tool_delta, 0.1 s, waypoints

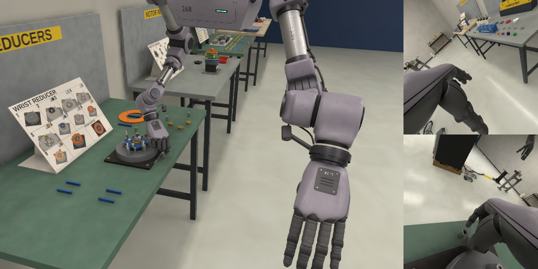R -153 648 1093, 0 100 1, 57 0 -82, 11, tips 15 28 124, 22 65 126, 5 43 74, -11 40 66, -27 38 59. L 183 392 375, 0 100 0, 42 0 91, 96, tips 15 12 123, 26 -105 124, 5 -106 125, -16 -106 122, -40 -102 103. Base. Camera 692, 1 46 89, 100 -3 0

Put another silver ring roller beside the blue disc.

R500500512499500500500t500500500i500500500m500500500r500500500l500500500 L500500500 B501500500
